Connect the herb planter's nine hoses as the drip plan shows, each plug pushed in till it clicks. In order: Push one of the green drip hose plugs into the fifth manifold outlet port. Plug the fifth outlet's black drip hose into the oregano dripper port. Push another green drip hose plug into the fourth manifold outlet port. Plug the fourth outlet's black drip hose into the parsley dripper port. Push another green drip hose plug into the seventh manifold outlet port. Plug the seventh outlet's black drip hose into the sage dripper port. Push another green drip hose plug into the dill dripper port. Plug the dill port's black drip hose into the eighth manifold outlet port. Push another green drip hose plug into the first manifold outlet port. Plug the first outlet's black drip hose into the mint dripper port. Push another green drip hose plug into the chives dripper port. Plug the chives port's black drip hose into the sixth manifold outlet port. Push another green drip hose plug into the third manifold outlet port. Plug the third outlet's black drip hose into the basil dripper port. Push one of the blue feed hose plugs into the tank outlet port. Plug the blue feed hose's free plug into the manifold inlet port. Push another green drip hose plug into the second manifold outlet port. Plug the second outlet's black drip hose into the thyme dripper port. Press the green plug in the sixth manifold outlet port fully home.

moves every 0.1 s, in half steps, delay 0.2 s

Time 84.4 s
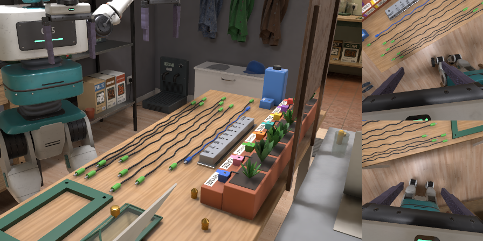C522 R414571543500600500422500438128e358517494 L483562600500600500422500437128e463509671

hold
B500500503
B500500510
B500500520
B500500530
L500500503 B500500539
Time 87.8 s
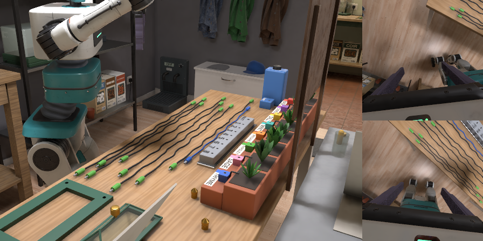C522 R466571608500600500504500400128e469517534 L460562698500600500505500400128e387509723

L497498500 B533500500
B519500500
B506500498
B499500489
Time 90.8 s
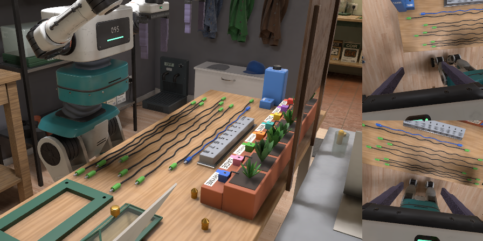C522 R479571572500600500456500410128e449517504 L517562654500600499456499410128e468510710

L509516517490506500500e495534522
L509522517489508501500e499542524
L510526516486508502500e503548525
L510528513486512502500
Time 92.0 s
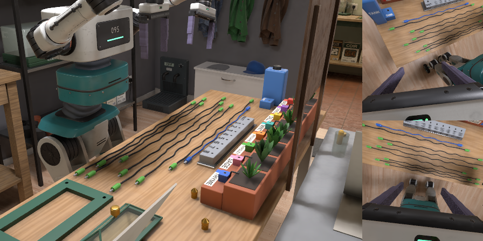C522 R479571572500600500456500410128e449517504 L524581657492595469431472434128e475544722

Re500500500 L512532433493546492500e564544464
L510528429496550489500e569530458
L511522422498556486500e572518447
L509518421502554484500e571504442
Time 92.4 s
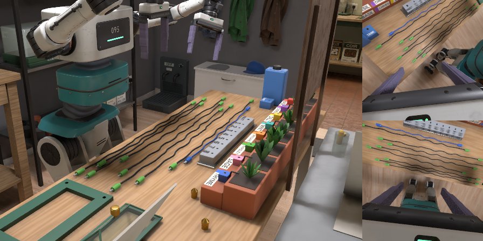C522 R479571572500600500456500410128e449517504 L527589645484592465413470461128e487556717

L510510426508554481500e567490438
Re502502501 L510504432512554479500e560476433
L510504439516552477500e553462430
L512504449520548478500e546452429
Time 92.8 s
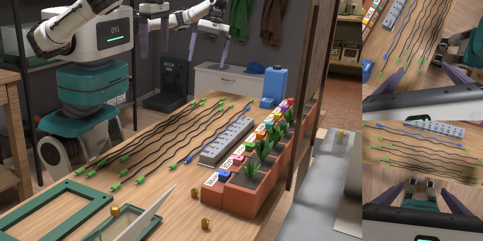C522 R479571572500600500456500410128e449517504 L529593626483596477401484506128e507555700

L518504461525540479500e536444432
L523504475529532479500e527444437
L527504488530526481500e517442442
L533504500530520481500e509442446
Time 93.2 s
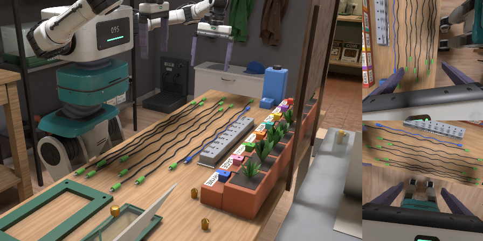C522 R479571572500600500456500410128e449517504 L533594616494600499407495538128e515544684

L535502510530514481500e504448452
L538498517532510482500e500448454
L540492524530506481500e495448458
L542486528528504481500e491452463
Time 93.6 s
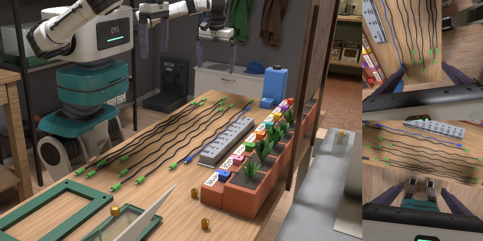C522 R479571572500600500456500410128e449517504 L539595616507598520413497549128e517535676

L542482531528502481500e490456464
L539476531526500483500e488458467
L538472530524500483500e487460472
L535470530520500485500e486466476
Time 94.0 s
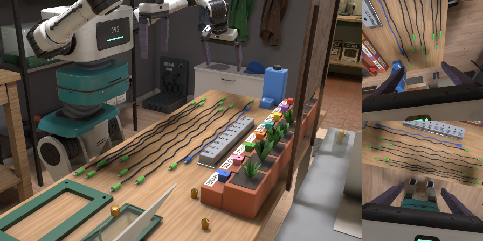C522 R479571572500600500456500410128e449517504 L549591623523587543414497551128e515522665

L529472528518500486500e486470479
L524474524517500488500e488474480
L521474519513498490500e490480484
L516478515509498492500e491484488
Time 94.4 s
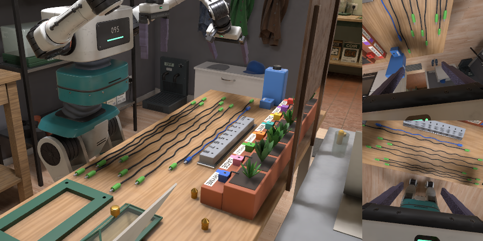C522 R479571572500600500456500410128e449517504 L556586629530578554414498550128e512516662

L510486513508500493500e493488492
L507492508
L503498502501500498500
hold
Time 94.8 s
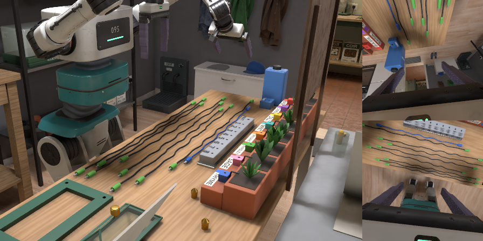C522 R479571572500600500456500410128e449517504 L559581632535571561413500550128e510512659

L500500500
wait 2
R499502502
R498504506503500502500
R496510512506502505500e498500499
R492516517508502506500e497498498
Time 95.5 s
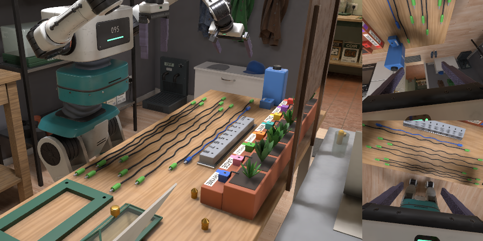C522 R479571572500600500456500410128e449517504 L560581633535571561413500550128e510512659

R490520523512502507500e499504494
R486524530515504510500e501508493
R484526536519506512500e501508493
R482528542522508515500e501508493
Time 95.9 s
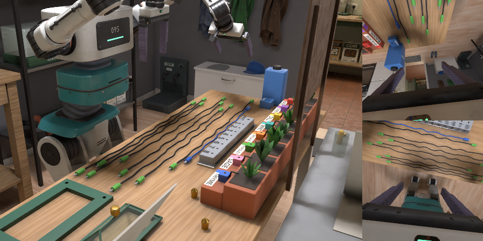C522 R477574576495600506455504411128e449517504 L560581633535571561413500550128e510512659

R480528545525512517500e500510490
R480528551528516519500e499512489
R482526555531518522500e499514489
R484524559533522523500e500514487
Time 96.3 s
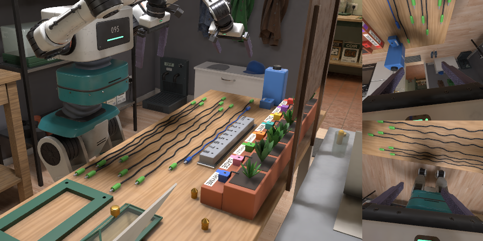C522 R473580585485596522448512415128e449519502 L560581633535571561413500550128e510512659

R489518560533528523500e500514487
R496510563534534524500e499514489
R506502563534538524500e497512488
R520494562535544527500e496508489
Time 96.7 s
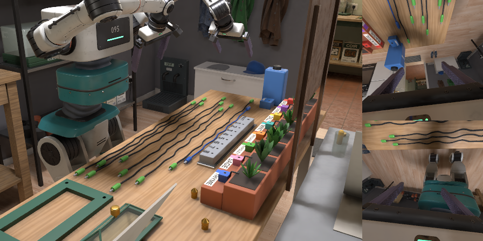C522 R469585597476585547432520430128e449522500 L560581633535571561413500550128e510512659

R535484558535552527500e495504491
R555470553533558526500e492496494
R571458546533562526500e490486497
R587446535530568526500e488478503
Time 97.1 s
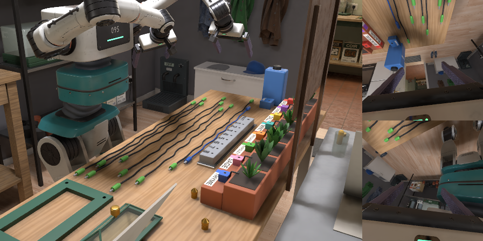C522 R473584611481564574409518462128e449524498 L560581633535571561413500550128e510512659

R597438523527570527500e485470506
R601434508526572525500e483464509
R600438492521572525500e480460512
R595448476519572525500e479458517
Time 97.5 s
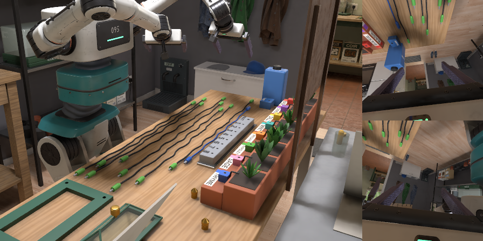C522 R492573619512545589401500513128e446519499 L560581633535571561413500550128e510512659

R592462458519572525500e478458518
R586486436513574528500e481464518
R578508414509576530500e484470520
R568536391504580534500e488474521
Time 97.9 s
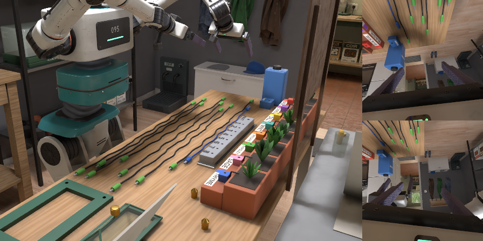C522 R513563614551539577425477561128e442509503 L560581633535571561413500550128e510512659

R554558370500582536500e495480522
R532576352496584538500e501484521
R507592340492584542500e505488522
R477600335488584544500
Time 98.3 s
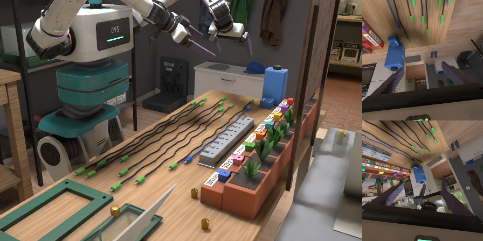C522 R528569591575553540480461590128e439504507 L560581633535571561413500550128e510512659

R446598335484582546500
R419590344481580546500
R398576358481580546500e520506523
R384556376481580544500e521506525
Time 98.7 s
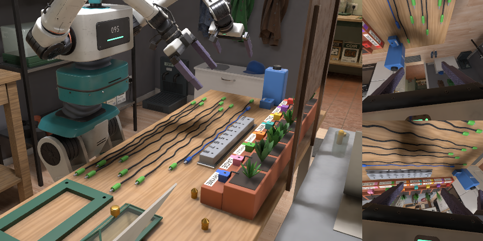C522 R522592551558580483556477580128e442503512 L560581633535571561413500550128e510512659

R381532399479578540500
R388514422480576532500
R403498442480574522500e521518512
R427486457480570510500e521520506
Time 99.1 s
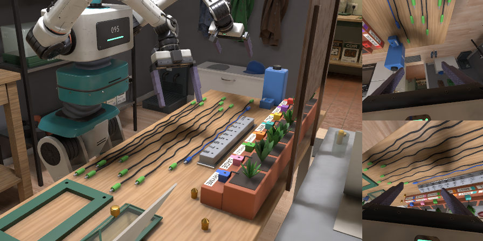C522 R500602527516586452591506541128e445504515 L560581633535571561413500550128e510512659

R452482470479562501500e519520502
R472484481481552495500e517518501
R483486486483542492500e513516500
R490488490485534490500e511514499
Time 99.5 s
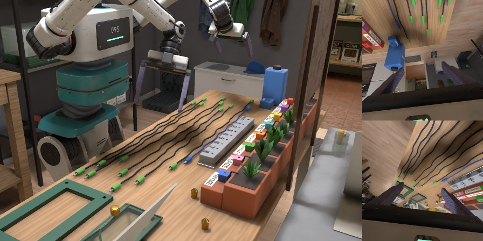C522 R482600517477577441597516483128e449508516 L560581633535571561413500550128e510512659

R495490491486528492500e508512499
R496490492488522493500e507508498
R497492495491518493500e505508497
R498496496492514494500
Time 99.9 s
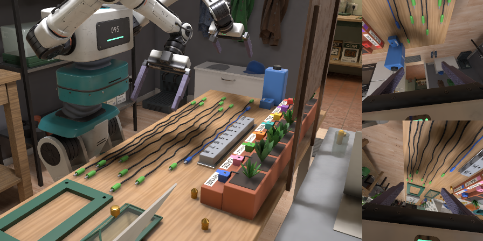C522 R480597514467573439591506458128e451511515 L560581633535571561413500550128e510512659

R498498496495510496500
hold
R500498500
hold
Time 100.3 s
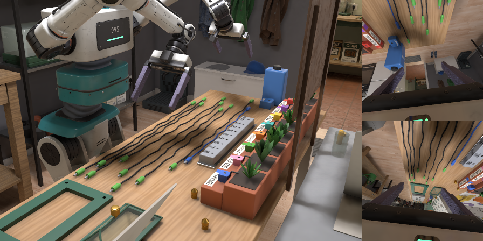C522 R480596514464571439586500450128e451511515 L560581633535571561413500550128e510512659

hold
R501502498500500500460 L500502500500500500460
R507504495500500500460 L504506498500500500460
R514510488500500500460 L512514497500500500460
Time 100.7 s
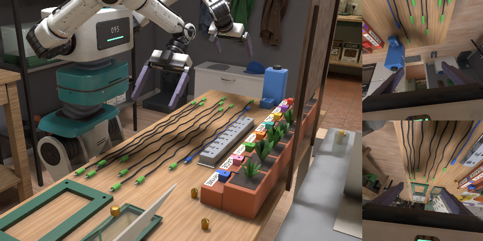C522 R480596514464571439586500449128e451511515 L560581633535571561413500550128e510512659

R530520475 L525530494
R543532465 L536544490500500500460
R553538455498500499460 L544554486500500500460
R558542452498500499460 L547560486500500500460
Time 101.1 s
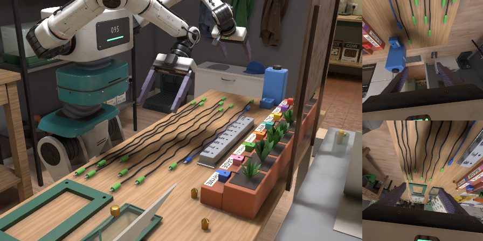C522 R485599510464571439586500449100e453514515 L563586632535571561413500549085e512514657

R553546455500500500460 L544566489500500500464e525550474
R544550463500498500470 L539572490e525556479
R534552473e520552498 L526578493e523562487
R524556483e516552492 L517582495e519564492
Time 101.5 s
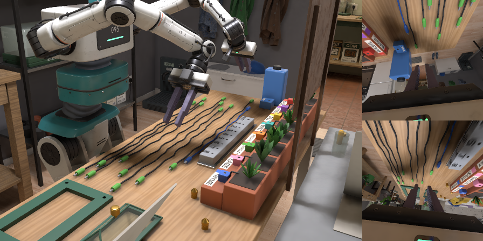C522 R496608500463571440586501448021e459525514 L573599629534571562413499549021e517524651

R514558488 L512582497
R512556491 L510578497e512554494
R508546493e507546491 L507568498e511554496
R507538495 L504556498
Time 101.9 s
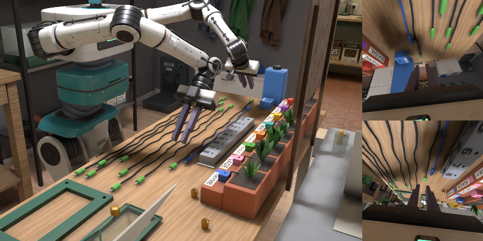C522 R501621496463571439586501449020e463537514 L577617628534571562413499549021e522537648

R504526495 L504538498
R502514497 L501522498
R500506500 L500510500
R500502500
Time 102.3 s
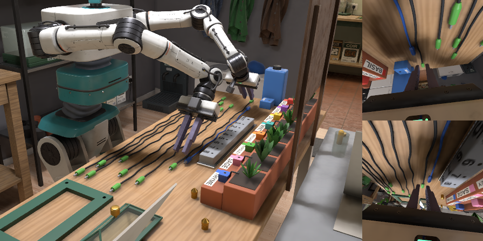C522 R502628495464571439586500449020e465545513 L578628628534571562413500549021e523546646

hold
hold
R496504489 L509502512
R489508479501498498500 L516508525498502499500e503508522
R484512472e484508465 L519512530e505520532
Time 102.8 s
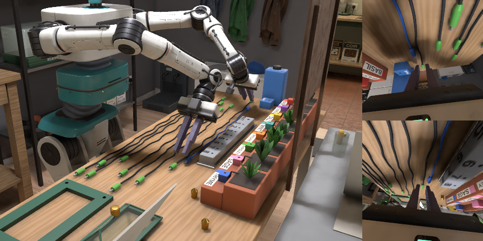C522 R502629495464571439586500449020e465545513 L578629628535571562413500549021e523547646

R483514474e486514466 L516514528
R484520475 L513518526
R488520480 L511520521
R493516487 L509516515
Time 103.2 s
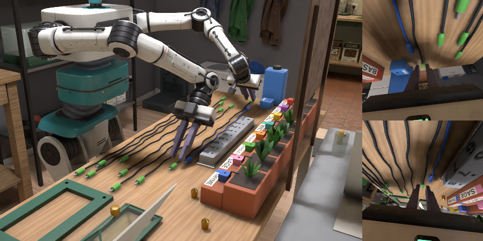C522 R499632489465571439587500450020e461547506 L582632634535571561413500550021e524551652

R496508492 L505508507
L502504504
R500500500
L500500500
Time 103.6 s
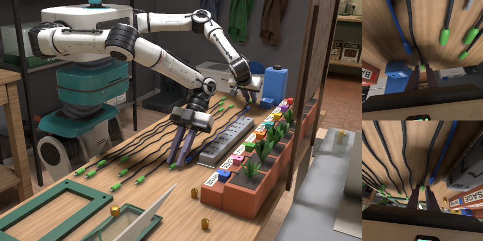C522 R497635486465571439587500450020e461548504 L583634637535571561413501550021e524552653

R500500500500500500480 L501498498500500500480
hold
R500500500 L498500499
hold
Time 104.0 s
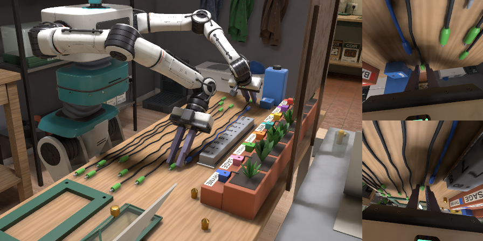C522 R497635487465571439587500450020e461548505 L584634637535571561413501550021e524552653

hold
hold
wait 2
R502492501500502497500 L498492499498498499500
R502480501502504494500 L497480495496496499500
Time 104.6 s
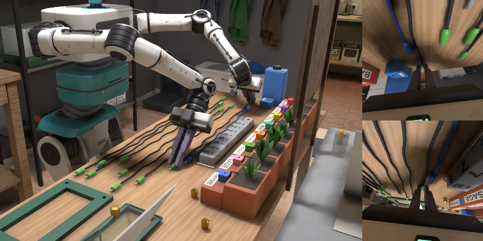C522 R497635487465571439587500450011e461548504 L583634637536571561413501550012e524552653

R502460504506506489500 L494460488487494500500
R505444507508508486500 L492442484483492499500
R507428511509512482500e470444476 L490428477477488500500
R507422513512514479500e466440476 L491422470476486501500
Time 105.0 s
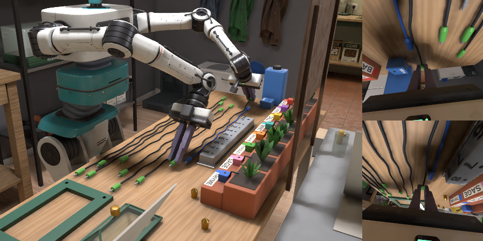C522 R498630487467574441585497448012e459544502 L583630636534573558412503548012e524549655

R509422517513514477500e463446476 L491422457474486500500
R510426520513514477500e464450482 L491424444476486499500
R509428527512514479500 L492428430474486500500
R512430533513514477500 L493432418473486499500
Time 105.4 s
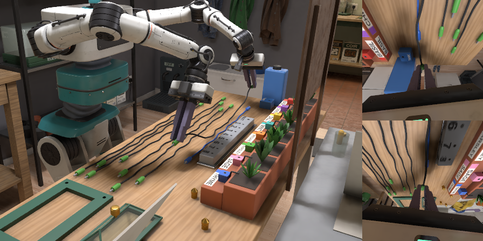C522 R500613490475583451579488440012e451531496 L581613629530583547408512538012e522541659

R512434533513516477500 L492434413473486499500e494472462
R511434534513516477500 L494432411473484499500e491472460
R511432534513514474500 L494432411471484498500e492474458
R514434534513514474500 L494434411471486498500e491476457
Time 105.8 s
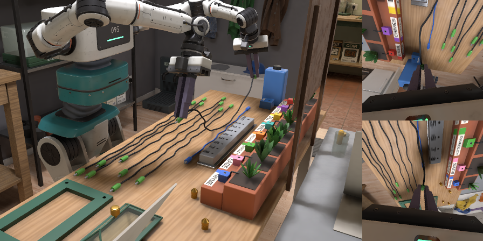C522 R502598497485591461569481430012e444523493 L579598612526591533405518524012e521535653

R516442535514516476500 L488442409471486498500
R518452535514516476500 L483452405471486498500
R526466535514514476500 L475468402470486499500
R528482535514514476500 L466482397470486499500
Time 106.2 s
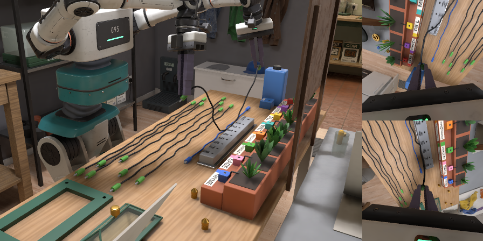C522 R505584504500596472556477421012e437516491 L577584592524596515403523508012e519530643

R533492536514516473500 L460492395470484499500e493496474
R534496534514516473500e487496494 L457496393470484499500e493496477
R534496534514514473500 L459496394468484498500e496500476
R534496534514514473500 L459498394468486498500
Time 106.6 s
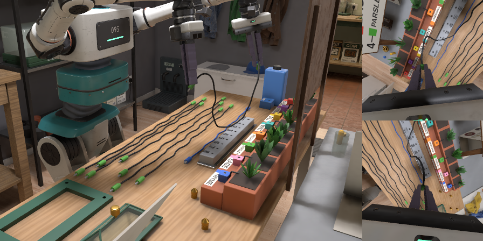C522 R511579512516597481542476412012e434515490 L570579569524597497403524492012e518529636

R534496534514516473500 L457498393468486498500
R534498534514516473500 L458498395470484499500
R533506529514516473500 L464502403470486499500e494506475
R534516522514514473500 L474508413468486498500
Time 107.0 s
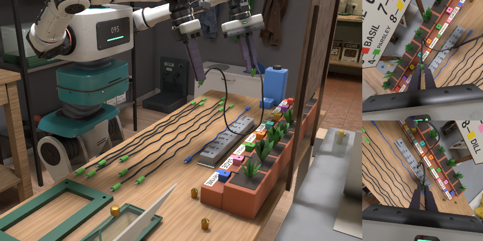C522 R519578521536593488524479405012e432515488 L560578543528593476406521473012e516530627

R534534512514514476500 L489522430470486499500
R534554502514514476500 L505538448470486499500
R535570492513514474500e500534480 L520550465470486499500
R533580488513514474500e503540480 L529558477473486499500
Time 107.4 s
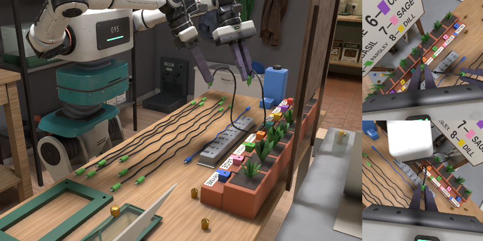C522 R526582525550586492511485402012e431517486 L556580527532586461410515460012e516533625

R531582486511512476500e509552479 L530560481473486499500
R530582485510512477500e513562480 L528560481474488500500
R527578488509510482500e515564484 L525558481480490500500
R525570491508508486500e516560490 L521556483486492499500
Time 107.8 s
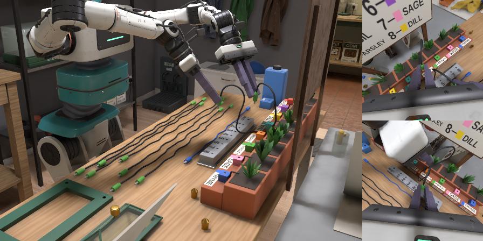C522 R533598523565576494498494400012e433527482 L561592520538576448415506447012e520542629

R521558493505504491500e517546498 L516550487491496498500
R515546497501502496500 L511542489
R510530497 L506530492
R505516497 L502518497
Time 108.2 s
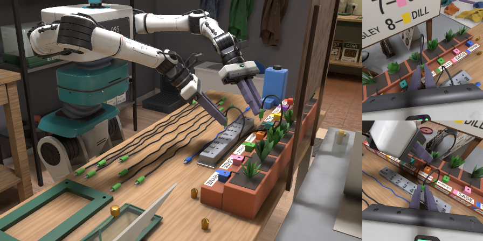C522 R539614521572569494492500400012e436539480 L566604516541570441418500442012e521550629

R503506500 L501508498
hold
R500500500
hold
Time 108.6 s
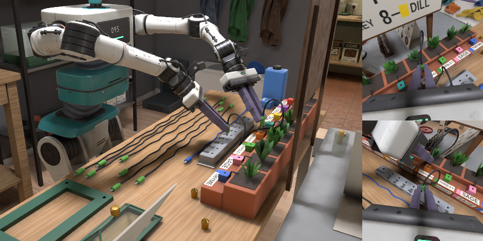C522 R540619520572569494492500400012e438543480 L567609515541569441418500442012e520553627

hold
R501510498 L500508503498500499500
R503518500 L500516503
R502520501 L499520502498500499500
R500518500 L500518500e500504500
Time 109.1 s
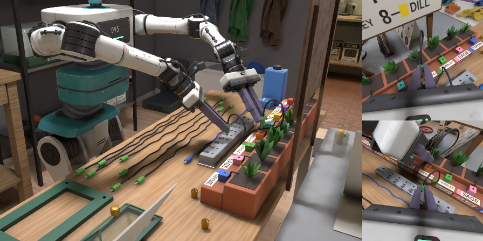C522 R540620520572569494492500400012e439544480 L567610516542569441418500442012e521554628

R500522500 L500520500502500501500e498502496
R500526500500500503500 L500526500503500502500e497508490
R500538500499500507500 L500538500505500504500
R498544499501500508500 L499544502506500505500
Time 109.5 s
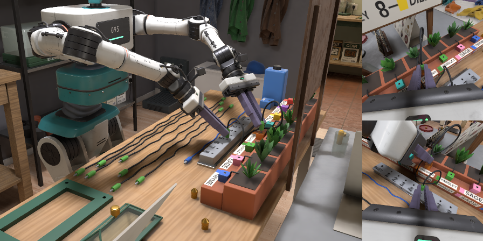C522 R540623520573569494492500400012e439546480 L567613516542568441418500442012e521555628

R496542499 L499542502
R496542499
hold
hold
